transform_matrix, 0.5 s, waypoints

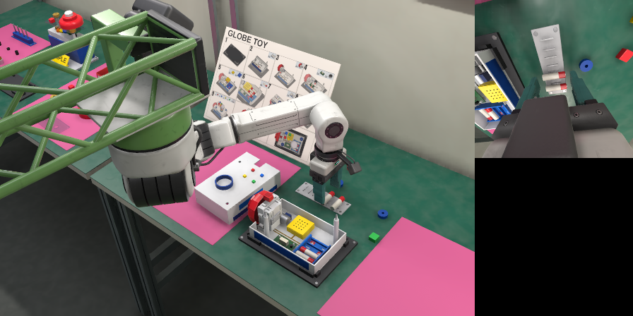R 818 70 37, 0 0 -100, 98 18 0, 62. Base. Camera 25 -686 1068, 43 64 -64, 78 -62 -8
matrix: -0.178 0.984 0.002 0.818 0.984 0.178 0.000 0.070 0.000 0.002 -1.000 0.037; gripper: 0.062
base: 0.000 0.000 0.000

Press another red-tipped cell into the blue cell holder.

matrix: -0.171 0.985 -0.003 0.818 0.985 0.171 0.006 0.069 0.006 -0.002 -1.000 0.023; gripper: 0.045
